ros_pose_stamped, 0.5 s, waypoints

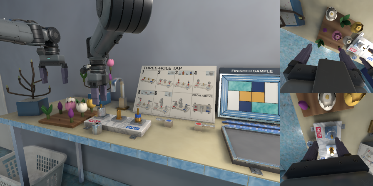R 352 -61 116, 1 0 -100, 98 -19 1, 56. L 389 172 196, 0 0 -100, 0 -100 0, 94. Base. Camera -267 -299 275, 98 9 -20, 9 -100 0
right_pose: {position: {x: 0.3516, y: -0.0606, z: 0.1156}, orientation: {x: 0.771, y: 0.637, z: 0.001, w: 0.003}}
right_gripper: {position: 0.0559}
left_pose: {position: {x: 0.3893, y: 0.1722, z: 0.1962}, orientation: {x: 1.000, y: 0.000, z: 0.000, w: 0.000}}
left_gripper: {position: 0.0940}
base: {forward: 0.0000, left: 0.0000, turn_left: 0.000}

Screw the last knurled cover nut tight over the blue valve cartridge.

right_pose: {position: {x: 0.2905, y: -0.0709, z: 0.0978}, orientation: {x: 0.383, y: 0.924, z: 0.001, w: -0.001}}
left_pose: {position: {x: 0.3895, y: 0.1722, z: 0.1963}, orientation: {x: 1.000, y: 0.000, z: 0.000, w: 0.000}}
